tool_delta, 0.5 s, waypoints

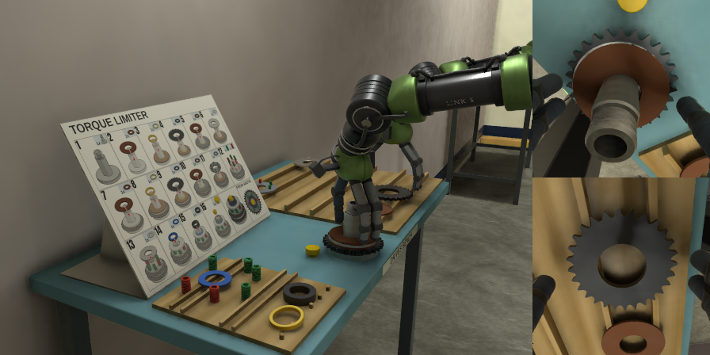R 289 333 1145, 0 100 0, 85 0 -53, 116, tips 0 -67 145, 12 66 147, -12 66 146. L 160 341 873, 5 100 -5, -32 6 95, 98, tips 0 58 146, 12 -57 147, -12 -57 147. Base. Camera 392, 0 28 96, 100 0 0

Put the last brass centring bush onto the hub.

R500500500500500500499t500500500m500500500 L502498475529513498501t500500500i500500500m500500500 B500500500
